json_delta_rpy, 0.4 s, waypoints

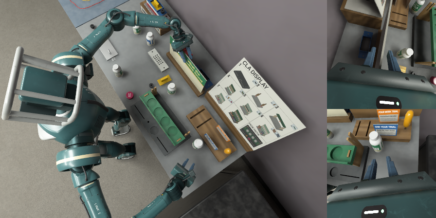R 510 -330 958, 56 47 -69, 65 -76 1, 28. L 636 244 1023, 26 -62 -74, -93 -36 -3, 33. Base. Camera 381 -306 2005, 5 27 -96, 98 -21 -1

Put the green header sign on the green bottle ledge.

{"right": {"position": {"x": 0.0, "y": 0.0, "z": -0.1}}, "left": {"position": {"x": 0.4, "y": 0.5, "z": 0.0}, "grip": 0.00}, "base": {"forward": -0.1, "left": 0.0, "turn_left": 0.0}}
